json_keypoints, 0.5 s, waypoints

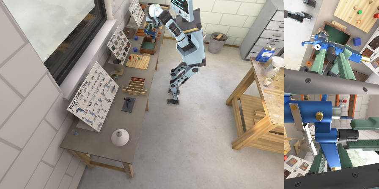R 491 -47 1097, 8 99 6, -25 -3 97, 28. L 451 -56 1140, 0 0 -100, 99 17 0, 30. Base. Camera 255 1608 2079, 10 -60 -79, -98 -18 1
{"right": {"points": [481.5, -166.6, 1090.6, 497.5, -46.4, 1073.9, 485.5, -48.1, 1120.8]}, "left": {"points": [450.9, -55.4, 1259.7, 475.4, -51.5, 1139.7, 426.3, -59.8, 1139.7]}, "base": [0.0, 0.0, 0.000]}

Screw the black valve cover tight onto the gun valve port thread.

{"right": {"points": [481.1, -166.6, 1091.6, 493.5, -46.9, 1088.6, 488.7, -47.6, 1108.3]}, "left": {"points": [450.5, -55.8, 1259.7, 460.3, -54.4, 1139.7, 440.6, -57.7, 1139.7]}, "base": [0.0, 0.1, 0.000]}
